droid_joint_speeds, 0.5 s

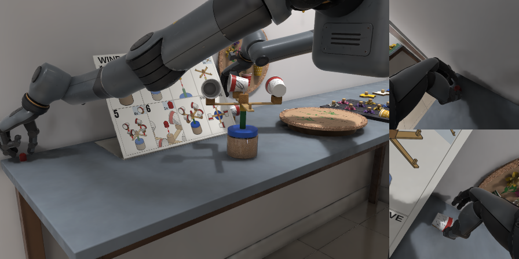R joints 57 46 -72 91 34 -62 73, 676 -126 96, 0 -1 -100, 100 -7 0, 64, tips 16 6 124, 27 87 124, 6 87 124, -13 40 67. L joints 38 44 -28 43 24 -52 76, 678 583 32, 16 -8 -98, -43 -90 1, 25, tips 17 -26 123, 25 -68 124, 6 -67 124, -13 -41 67. Torso joints 668. Base. Camera -357 727 360, 80 -54 -28, -56 -83 -1

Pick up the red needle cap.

[0.00, 0.00, 0.00, 0.00, 0.00, 0.00, 0.00, 0.33, 0.000, 0.000, 0.000, 0.000, 0.000, 0.000, 0.000, 0.000, 0.000, 0.000, 0.000, 0.000, 0.04, -0.05, -0.03, -0.13, -0.01, 0.08, 0.00, 0.82, 0.000, -0.005, 0.000, 0.000, 0.007, 0.000, 0.000, 0.007, 0.000, 0.000, 0.002, 0.000, 0.000, 0.000, 0.000, 0.000]
